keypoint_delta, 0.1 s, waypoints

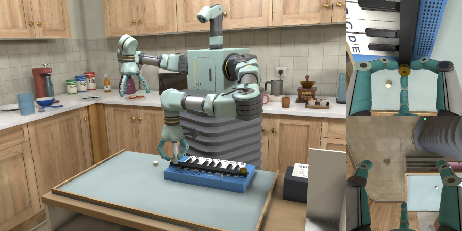R -222 228 1512, 0 100 0, 55 0 -83, 142, tips 0 -82 147, 71 41 147, -71 41 147. L -15 441 1088, 0 100 0, 14 0 -99, 31, tips 0 23 132, 20 -12 133, -20 -11 133. Base. Camera 505, -1 23 97, 100 4 0

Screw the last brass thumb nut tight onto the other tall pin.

R500500500500500500500500500 L500500500525500527475500473t500494500i496503500m505503500 B500500500
